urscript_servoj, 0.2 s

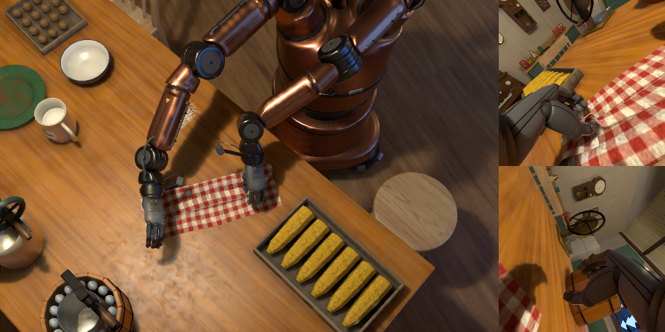R joints 48 72 24 37 -117 -26 45, 685 -559 875, 60 -21 -77, 80 25 55, 44, tips 12 11 104, 17 68 105, 3 68 105, -10 68 102. L joints -37 98 29 35 86 -60 -74, 553 -302 834, 13 -18 -98, -95 -32 -7, 31, tips 13 -17 105, 17 -61 105, 3 -61 105, -11 -61 102. Torso joints 97. Camera 1134 -296 2418, -39 0 -92, 3 100 -1
servoj([0.8438, 1.2530, 0.4195, 0.6448, -2.0345, -0.4529, 0.7883]) # right
rq_move(116) # right
set_thumb([0.012, 0.011, 0.104]) # right
set_index([0.017, 0.068, 0.105]) # right
set_middle([0.003, 0.068, 0.105]) # right
set_ring([-0.010, 0.068, 0.102]) # right
servoj([-0.6515, 1.7056, 0.5066, 0.6100, 1.4943, -1.0518, -1.2983]) # left
rq_move(156) # left
set_thumb([0.013, -0.017, 0.105]) # left
set_index([0.017, -0.061, 0.105]) # left
set_middle([0.003, -0.061, 0.105]) # left
set_ring([-0.011, -0.061, 0.102]) # left
set_torso([0.097])

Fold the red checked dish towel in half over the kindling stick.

rq_move(115) # right
set_thumb([0.012, 0.011, 0.105]) # right
set_index([0.018, 0.067, 0.105]) # right
rq_move(182) # left
set_thumb([0.013, -0.021, 0.105]) # left
set_index([0.017, -0.056, 0.105]) # left
set_middle([0.003, -0.056, 0.105]) # left
set_ring([-0.011, -0.056, 0.102]) # left
